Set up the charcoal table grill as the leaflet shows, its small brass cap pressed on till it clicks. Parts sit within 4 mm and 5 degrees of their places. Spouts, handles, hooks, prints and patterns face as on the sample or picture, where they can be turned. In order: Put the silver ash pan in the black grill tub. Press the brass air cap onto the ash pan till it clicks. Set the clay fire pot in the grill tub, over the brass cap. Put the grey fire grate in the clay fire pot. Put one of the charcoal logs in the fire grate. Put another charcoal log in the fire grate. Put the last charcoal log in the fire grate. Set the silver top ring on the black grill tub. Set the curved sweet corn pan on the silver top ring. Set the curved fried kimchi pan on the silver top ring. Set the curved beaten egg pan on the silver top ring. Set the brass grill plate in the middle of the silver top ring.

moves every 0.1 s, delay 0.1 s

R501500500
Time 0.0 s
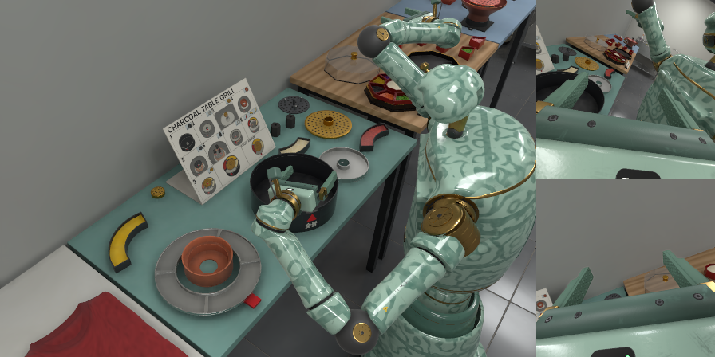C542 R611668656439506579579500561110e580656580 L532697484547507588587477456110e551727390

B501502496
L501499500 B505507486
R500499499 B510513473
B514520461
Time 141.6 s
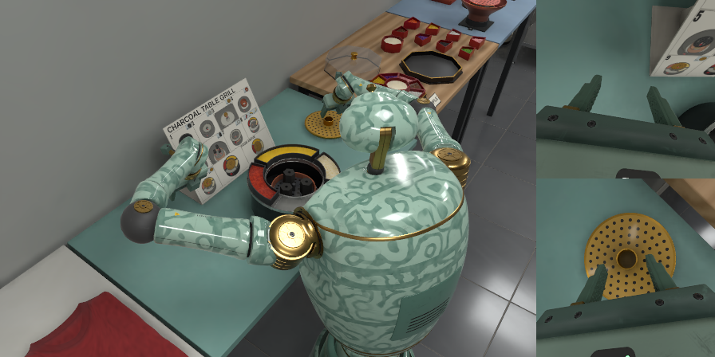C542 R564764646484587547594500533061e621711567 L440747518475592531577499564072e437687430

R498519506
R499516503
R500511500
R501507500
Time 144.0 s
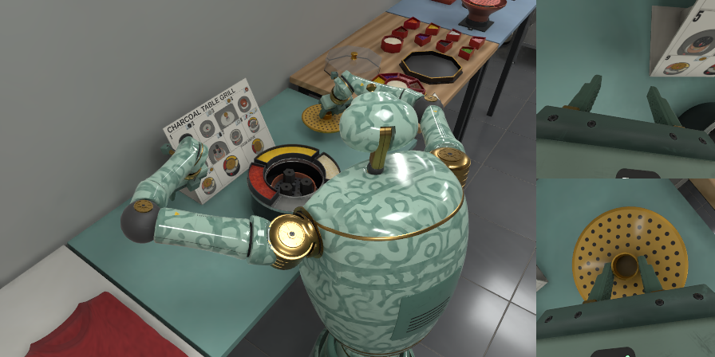C542 R558756635478587545590500544038e627707567 L440747518475592531577499564072e437687430

R484467456500490500500
R484468455500489500500
R483471454500489500500
R483473452500489500500
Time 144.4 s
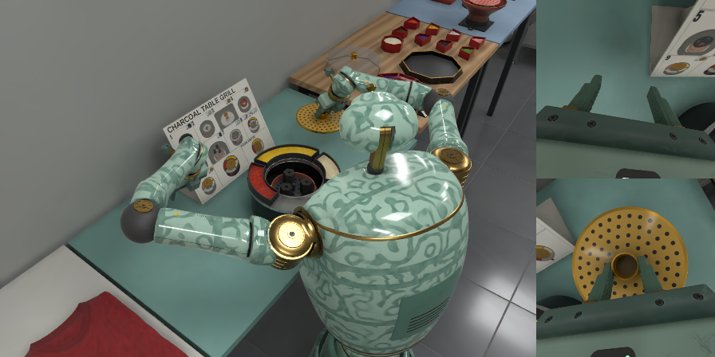C542 R550741613471587540580499560038e634699566 L440747518475592531577499564072e437687430

R483476451500489500500
R483479450500490501500
R482484449499490501500
R482489449499489500500
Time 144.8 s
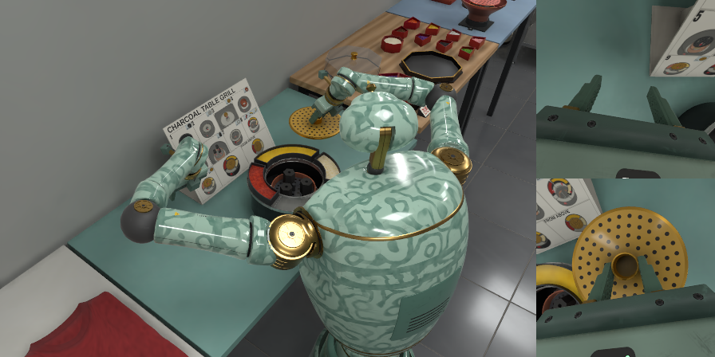C542 R543733591465587535570500571038e634695566 L440747518475592531577499564072e437687431

R482494450500489500500
R482497450500490500500
R483500451500490500500
R484502453500490500500
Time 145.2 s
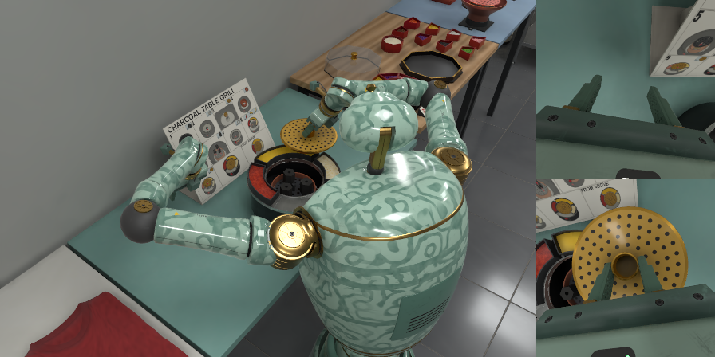C542 R535733570461587529558499581038e627694567 L440747518475592531577499564072e437687431

R485505454500491500500
R485507455500491501500
R486508458500492501500
R487507463500493500500
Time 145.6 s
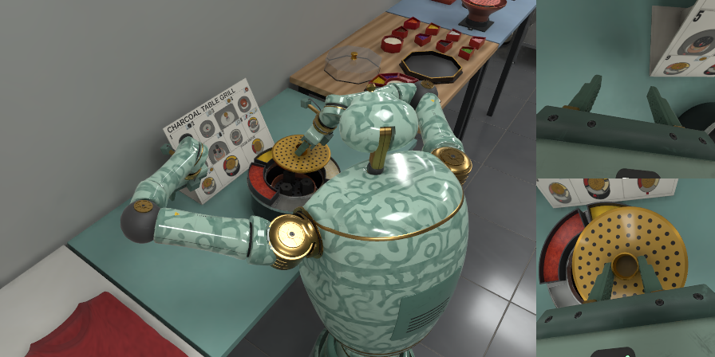C542 R529736552457587525548499588038e620694567 L440747518475592531577499564072e437687431

R491505472500494500500
R495503482499496500500
R498501492
hold
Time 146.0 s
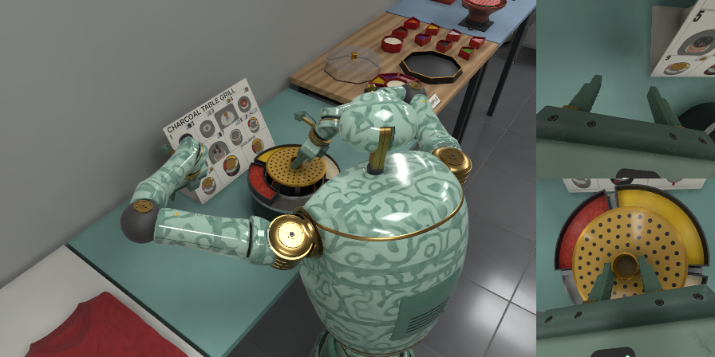C542 R525739542456587521542500591038e612695567 L440747518475592531577499564072e437687431

R501498499
R501498499
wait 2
R500500499501499501500
R499503499
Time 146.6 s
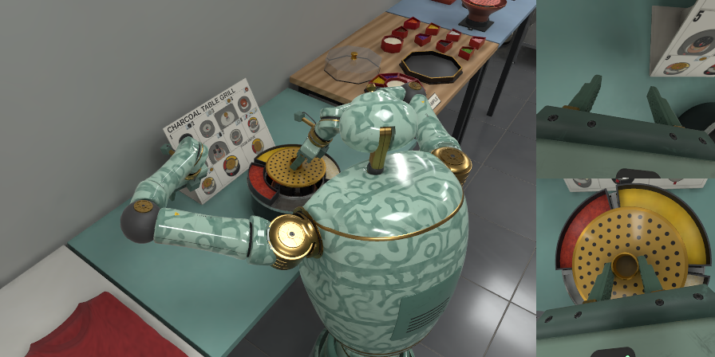C542 R525739542456587521541500591038e612695567 L440747518475592531577499564072e437687430

R499506499
R499508499
R500508499
R500508499
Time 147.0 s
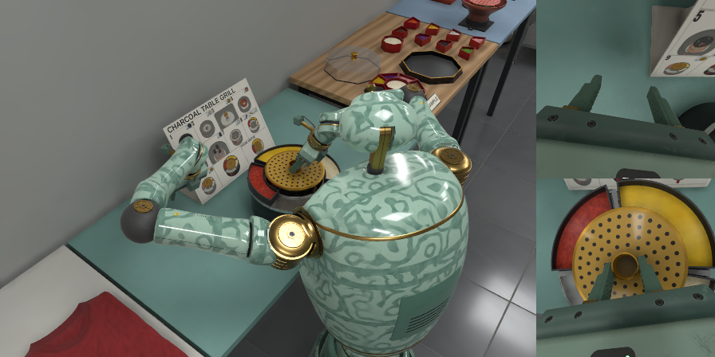C542 R524743542455587521541499591038e611698567 L440747518475592531577499564072e437687430

R500508499
R501507500
R501506500
R501506499
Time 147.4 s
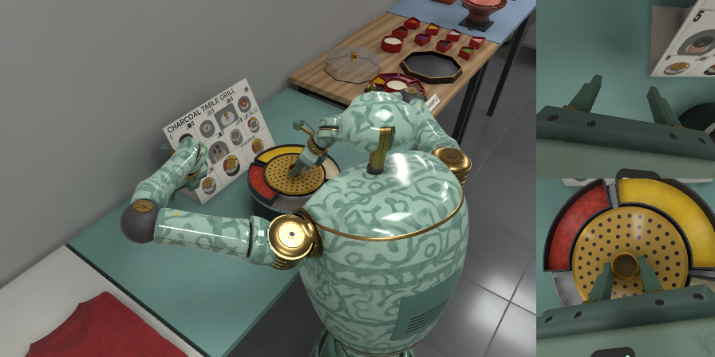C542 R524746542455587521541499591038e611700567 L440747518475592531577499564072e437687430

R501504499
R501501499
hold
hold
R500500500500500500522
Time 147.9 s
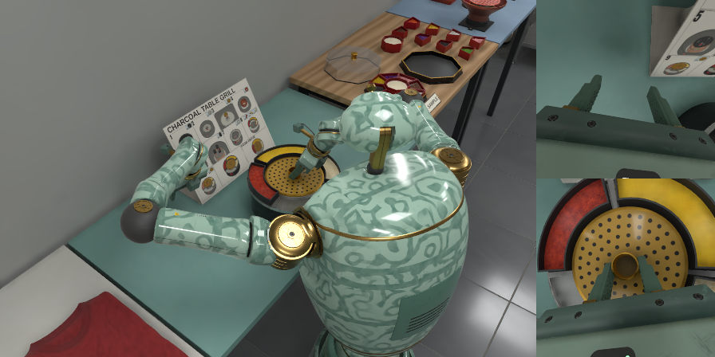C542 R524748542455587521541499591038e611701567 L440747518475592531577499564072e437687430

hold
hold
hold
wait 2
R500495499
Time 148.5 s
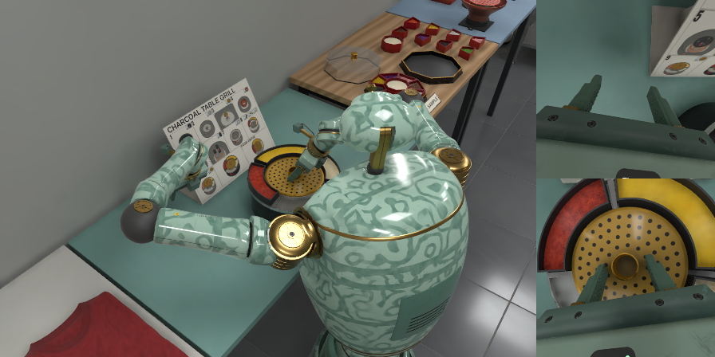C542 R524749542455587521541499591060e611702567 L440747518475592531577499564072e437687430

R501490499
R502482500
R505475500
R513470502
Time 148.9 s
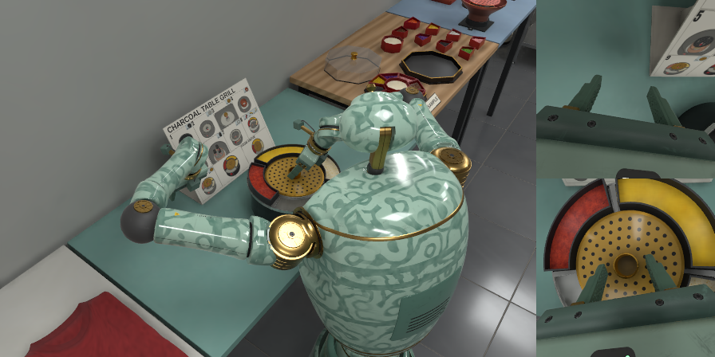C542 R524743542455587521541499591060e612697567 L440747518475592531577499564072e437687430

R522468504500500500540
R532467507500500500540
R539470508500500500540
R543475509500500500517
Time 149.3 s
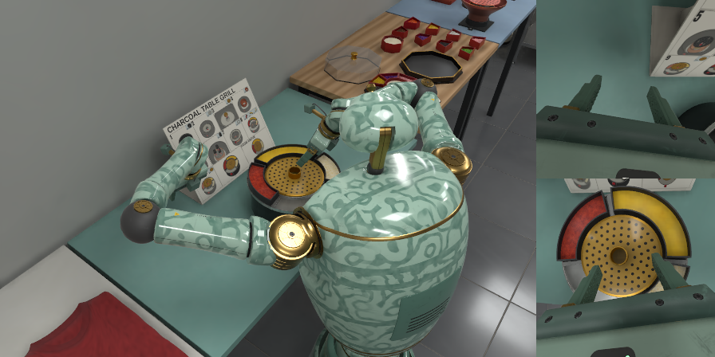C542 R536728544455587521541499591102e627690566 L440747518476592531577499564072e437687430

R546480509
R547487510
R547494510
R544500509
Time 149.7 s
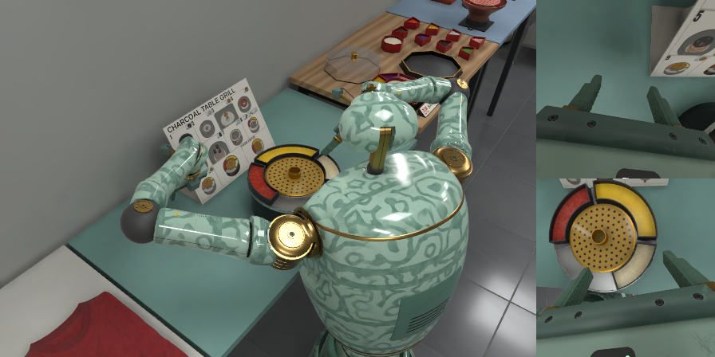C542 R556721548454586521541500591110e650691560 L440747518476592531577499564072e437687430

R539503507
R528503505
R517503503
R508502502
